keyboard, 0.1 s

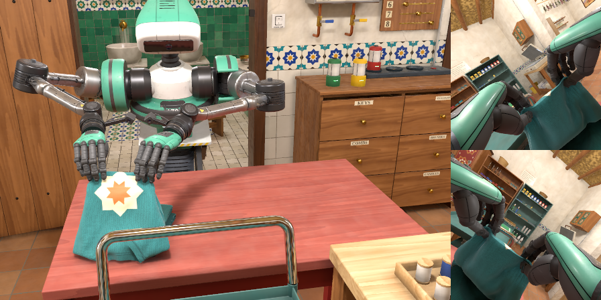R -314 453 1002, 16 82 -55, 14 -57 -81, 0, tips 16 46 121, 21 61 126, 4 61 126, -13 54 122, -27 56 109. L -207 454 991, -27 82 -50, 30 57 77, 0, tips 18 -46 121, 22 -60 126, 4 -58 125, -12 -53 122, -28 -54 110. Base. Camera 644, -1 36 93, 100 1 0

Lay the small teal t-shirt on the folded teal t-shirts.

R> d1 f6 w5 L> d1 f5 w5
